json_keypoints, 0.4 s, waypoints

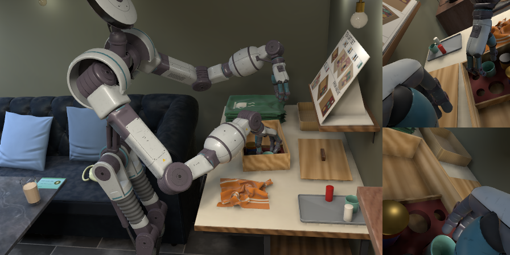R 654 117 73, 4 0 -100, 71 71 2, 57, tips 21 20 153, 30 97 155, 6 97 155. L 717 378 254, 0 0 -100, -37 93 0, 30, tips 21 -33 153, 30 -83 155, 6 -83 155. Base. Camera 677 -1515 1025, -21 87 -44, 98 18 -9
{"right": {"points": [649.9, 117.6, 193.4, 627.3, 90.0, 72.6, 681.6, 144.3, 74.4], "thumb": [21.3, 19.6, 152.8], "index": [30.2, 97.0, 154.7], "middle": [5.6, 96.8, 154.5]}, "left": {"points": [716.8, 378.3, 373.8, 707.3, 401.4, 253.8, 725.9, 355.3, 253.8], "thumb": [21.4, -33.2, 153.1], "index": [29.8, -83.4, 154.8], "middle": [5.9, -83.3, 154.5]}, "base": [0.0, 0.0, 0.000]}

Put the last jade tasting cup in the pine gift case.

{"right": {"points": [673.9, 88.6, 243.9, 647.4, 57.0, 123.0, 709.4, 119.1, 125.0], "thumb": [21.4, 13.6, 152.8], "index": [30.2, 102.0, 154.7], "middle": [5.6, 102.4, 154.5]}, "left": {"points": [717.2, 378.1, 373.2, 707.4, 401.4, 253.3, 726.1, 355.3, 253.2], "thumb": [21.6, -33.0, 152.8], "index": [29.8, -83.6, 154.8], "middle": [5.9, -83.5, 154.5]}, "base": [-0.8, -0.1, 0.000]}
